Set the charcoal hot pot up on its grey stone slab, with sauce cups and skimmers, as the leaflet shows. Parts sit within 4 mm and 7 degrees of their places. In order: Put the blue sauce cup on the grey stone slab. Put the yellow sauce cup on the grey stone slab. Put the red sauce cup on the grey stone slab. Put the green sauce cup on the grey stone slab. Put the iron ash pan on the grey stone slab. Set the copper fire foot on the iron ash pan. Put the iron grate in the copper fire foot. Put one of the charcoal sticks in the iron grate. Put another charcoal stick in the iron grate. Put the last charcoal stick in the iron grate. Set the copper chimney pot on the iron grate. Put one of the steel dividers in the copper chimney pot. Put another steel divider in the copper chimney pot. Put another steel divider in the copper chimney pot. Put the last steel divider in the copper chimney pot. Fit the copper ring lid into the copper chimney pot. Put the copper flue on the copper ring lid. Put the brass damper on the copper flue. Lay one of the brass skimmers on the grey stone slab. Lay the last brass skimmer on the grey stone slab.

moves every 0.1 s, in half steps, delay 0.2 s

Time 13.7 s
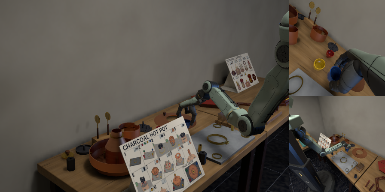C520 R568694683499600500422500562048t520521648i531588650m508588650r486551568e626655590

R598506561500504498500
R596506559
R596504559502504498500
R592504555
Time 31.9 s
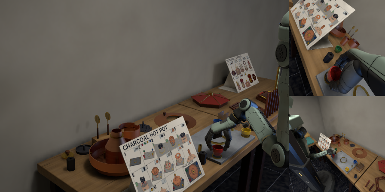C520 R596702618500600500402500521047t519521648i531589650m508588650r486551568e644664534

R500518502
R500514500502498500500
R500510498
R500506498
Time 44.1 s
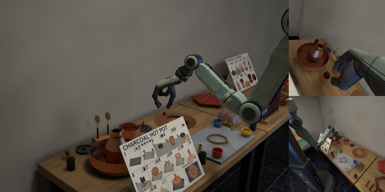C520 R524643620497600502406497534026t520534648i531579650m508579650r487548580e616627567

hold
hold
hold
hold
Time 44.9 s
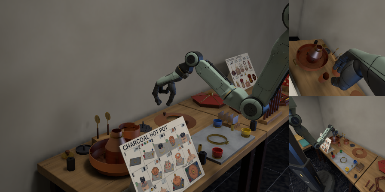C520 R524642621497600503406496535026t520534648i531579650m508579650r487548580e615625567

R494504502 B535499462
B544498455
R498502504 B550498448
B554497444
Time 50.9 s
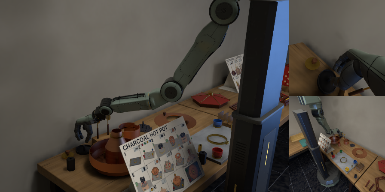C520 R420701634490599507418488556026t520534648i531579650m508579650r487548580e532618597

R501500502
hold
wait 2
R500518500t500502501i500495500m500496500
R500538500t500504501i500494500m500495500
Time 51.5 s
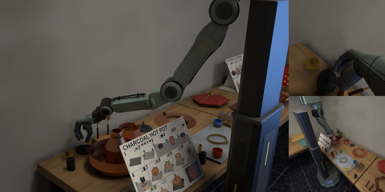C520 R420701634490599507418488556026t520534648i531579650m508579650r487548580e532618597

R500544500i500494500m500494500
R500538500t500506500i500493500m500494500
R500528500t500506500i500494500m500494500
R500518500t499506500i500493500m500494500
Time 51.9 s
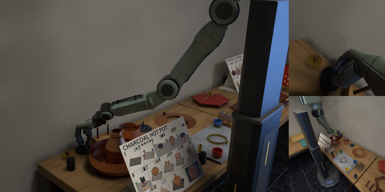C520 R420710634490599507418488556015t520538649i531572650m508573650r487548580e526615599

R502508499i500493500m500494500
Rt500500499i500494499m500494499
Rt500504499i499497499m500499499
Rt501508497i499497498m500499498r500500498
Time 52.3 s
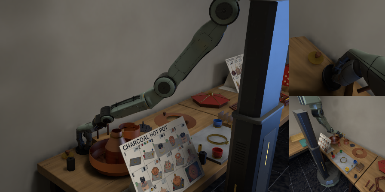C520 R420712634490599507418488556004t519542649i531565651m508565650r487548580e524613599

Rt501511497r500500496
Ri499497498m499498499
Ri499496498m499497499r500500496
Rr500500497
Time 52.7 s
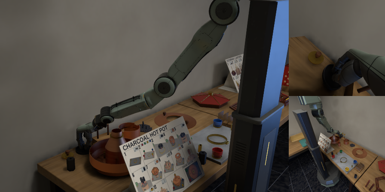C520 R421713634490599507418488556002t519545648i531565650m508566649r487549576e524613599

Ri499495499r500500497
Rr500501497
hold
R498498501r500501497
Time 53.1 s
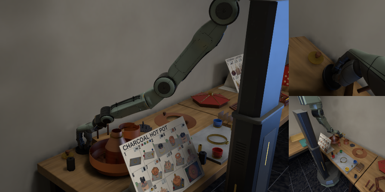C520 R420713634490599507418488556001t519545648i531565650m508565649r487549573e524613599

hold
R500498500r500501497
hold
hold
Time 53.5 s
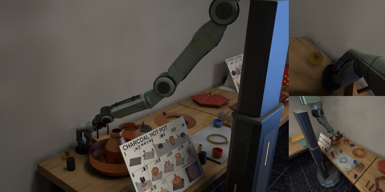C520 R420712634490599507418488556001t519545648i531565650m508565649r487550570e524613599

R500480500r500501499
R501458502
R503440501
R504430502t501508498m500497499
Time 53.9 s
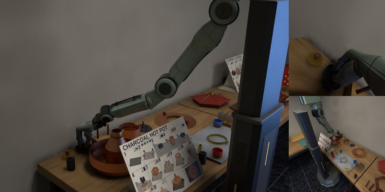C520 R420708634490599507418488556001t519545648i531565650m508565649r486551568e528616598

R504420502t501509498i499495498
R507412503t502510497m500496498
R511406505499498498500
R513396508t502510497i498494498
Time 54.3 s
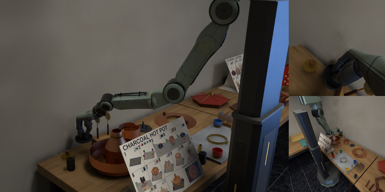C520 R421691634489599507418487556000t519545649i531564650m508565649r486551568e536620596

R519388511500498500500
R528386517500498500500
R540392524
R552400530499498498500
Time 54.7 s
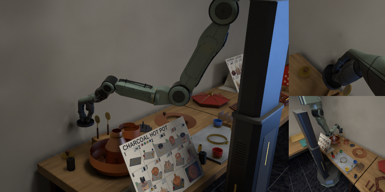C520 R426667637489599507417487554000t519546648i531565650m508565649r486551568e542623596

R563414537
R579432546
R591454552499498498500
R598478557
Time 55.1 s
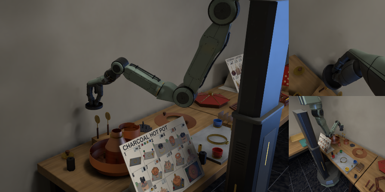C520 R440648644489599506416487553000t519546648i531565650m508565649r486551568e549625598

R601500557
R601518557501500497500
R600528556
R602534552500498500500
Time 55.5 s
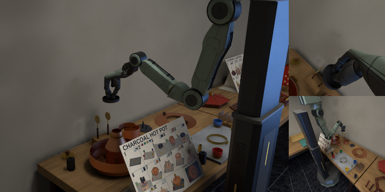C520 R462647656489599506416487552000t519546648i531565650m508565649r486551568e562628597

R602538547
R602538545
R603540539501500497500
R604540533501498497500
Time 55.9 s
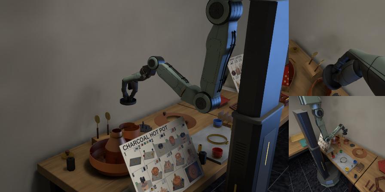C520 R484655666488599506415487551000t519546648i531565650m508565649r486551568e574630591

R607538530
R608538524
R610540520502498499500
R609540516
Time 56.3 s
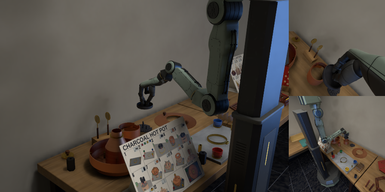C520 R508664673488599505414487550000t519546648i531565650m508565649r486551568e580630583

R610540510
R610540506498498497500
R609540501
R608538495
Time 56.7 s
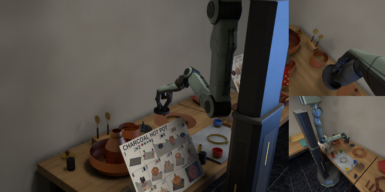C520 R535673675487599506414486548000t519546648i531565650m508565649r486551568e580630577

R607538491501498497500
R605536487
R604536486
R608536485498498497500
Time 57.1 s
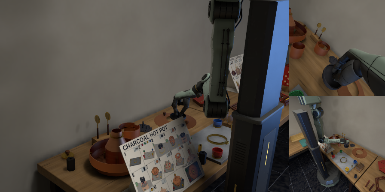C520 R559682672487599506413486547000t519546648i531565650m508565649r486551568e577629575

R611538486
R610538484
R609536482498498497500
R606536482
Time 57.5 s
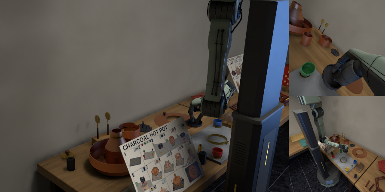C520 R580689669487599507413485547000t519546648i531565650m508565649r486551568e576630580

R598534485
R583532487495498496500
R568532490
R544536494498498497500
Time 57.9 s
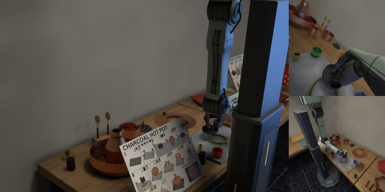C520 R602697665487599506412486546000t519546648i531565650m508565649r486551568e581630589

R521534495
R508520497
hold
R500498500
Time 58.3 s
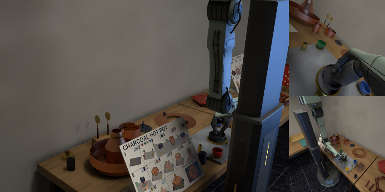C520 R607703664488599506412487545000t519546648i531565650m508565649r486551568e585630592

hold
hold
hold
hold
R499500498
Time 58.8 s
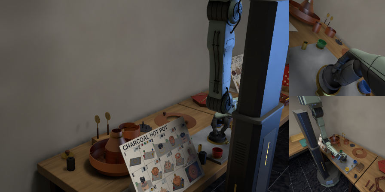C520 R607703664488599505412487545000t519546648i531565650m508565649r486551568e585630592

hold
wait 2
R504510499501500504500
R504518499500500507500
R504520499
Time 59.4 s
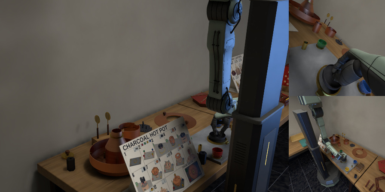C520 R607704664487599505412486545000t519546648i531565650m508565649r486551568e586629593

R503516501
R500510500
R497506499
hold
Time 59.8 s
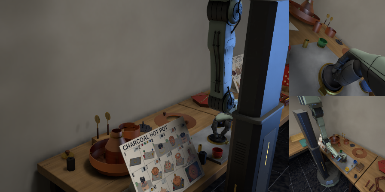C520 R608708664485599505412484545000t519546648i531565650m508565649r486551568e588629595

R500500500
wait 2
Rt501508497i499495498m500498499
Rt501501499i500503500m500503500r500498505
Rt500493500i500506499m500510501r500499506
Rt500490501i500510501m500511501r500496509
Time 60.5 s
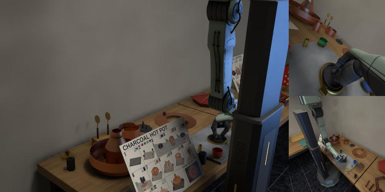C520 R608709664485599505412484545000t519546648i531565650m508565649r486551568e588629595

Rt500489501i500511500m501511501r500498508
Rt500494500i499507500m500505500r500499506
Rt500498500i499502499m500501500
R499494498
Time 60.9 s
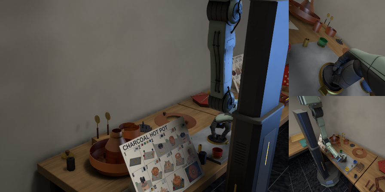C520 R608709664485599505412484545023t519535649i531577650m508578650r487548579e588629595

R497474499500496500500
R490454499499490498500
R458450499497476495500
R423460496497462492500
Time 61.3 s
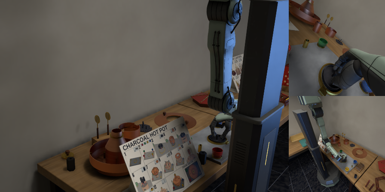C520 R607705664485599505411485543022t519535649i530577650m508577650r487548580e586629594

R405474494498454489500
R402486494499454491500
R403490495500456493500
R405490494500458493500
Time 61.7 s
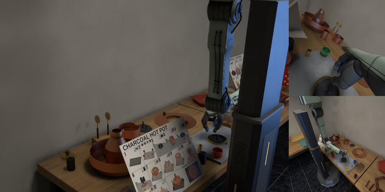C520 R591697663492600500402493516022t519535649i530577650m508577650r487548580e581630591

R407490495500458493500
R409492494501460494500
R409492494503460493500
R406492493503458493500
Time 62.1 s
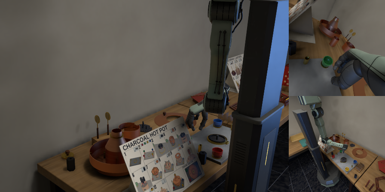C520 R570695662500600498401500484022t519535649i530577650m508577650r487548580e580630590

R406492493504458495500
R406490493504458495500
R403490493506458494500
R402492494507456496500
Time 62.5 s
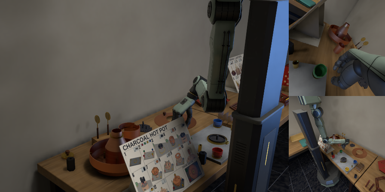C520 R548693661508600502413508451022t519535649i530577650m508577650r487548580e578630594

R401492492507456496500
R396490493507454496500
R392490490508450494500
R385490490509448496500
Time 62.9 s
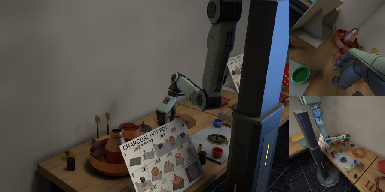C520 R526691659512599511436516425022t519535649i530577650m508577650r487548580e571628601

R380488489511446498500
R382488490511446498500
R390490490512448499500
R404498490510454501500
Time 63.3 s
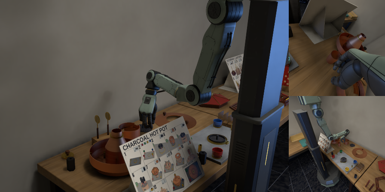C520 R501688658509597524471525408022t519535649i530577650m508577650r487548580e556624610

R420506491508462502500
R443518495507470503500
R467526498504478502500
R486520500501486502500
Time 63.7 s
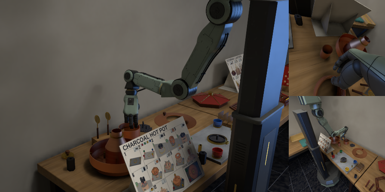C520 R483690657501595532500532405022t519535649i530577650m508577650r487548580e543619614

R497508499
hold
hold
R498518501501502502500t500502500m500499500
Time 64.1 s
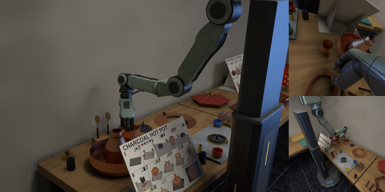C520 R481693657499595532506532406022t519535649i530577650m508577650r487548580e542619614

R498538501t500505500i500496500m500495500
R498544501t500506500
R498538501t500505500i500495500m500495500
R500528500t500505500i500495500m500495500
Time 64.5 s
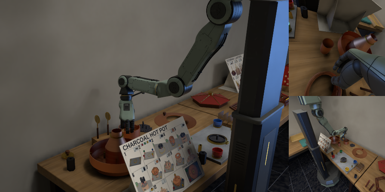C520 R480699657499594533505533406015t519539649i530574650m508573650r487548580e541618615

R501518497t500505500i500495500m500495500
R499508498t500505500i500495500m500495500
R500502500t500505500i500495500m500495500
Rt500505500i500495500m500495500
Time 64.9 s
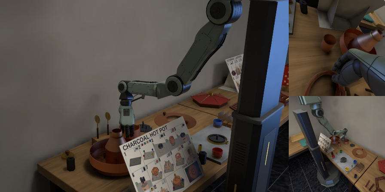C520 R480704657498594533505533406005t519544649i530569650m508568650r487548580e540617616

Rt500502499i500498499m500498499
Rt501511495i499495497m500495496r500500498
Rt502520491i498491495m499491494r500500496
Rt503525489i497488495m499488493
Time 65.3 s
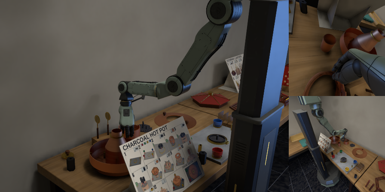C520 R480704657498594533505533406000t519547649i531566650m508566651r487548580e540617616

Rt503523490r500500496
Ri498490496r500500497
Rr500500497
Rr500501497
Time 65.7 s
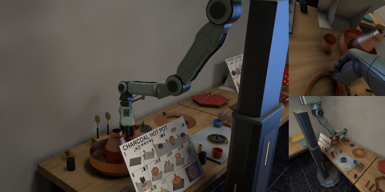C520 R480704657498595532505532406000t520549648i530565649m508566649r487548575e540617616

hold
Rm499487494r500501497
hold
Rr500501497
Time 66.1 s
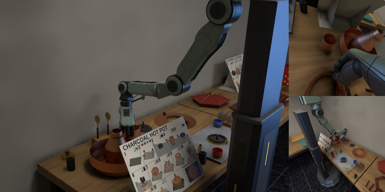C520 R480704657498595532505532405000t520549648i531565649m508566649r487549572e540617616

R501496502
hold
Rm498487493r500502499
hold
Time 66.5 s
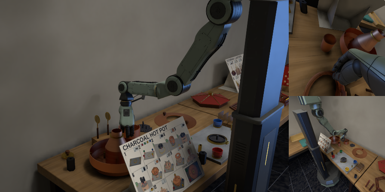C520 R480704657498595532505532405000t520549648i531565649m509566650r486550568e540617616

hold
R500482500501504502500
R504466502501510502500
R517462508502522499500
R533460514502534499500
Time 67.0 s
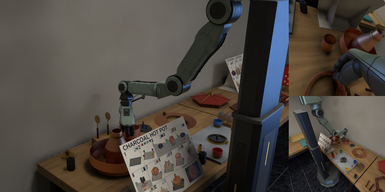C520 R481701657499595532501532405000t520548648i531565649m507566650r486552568e541618615

R549466523503542501500
R561476529503546501500
R566484530504550499500
R566486530503550498500
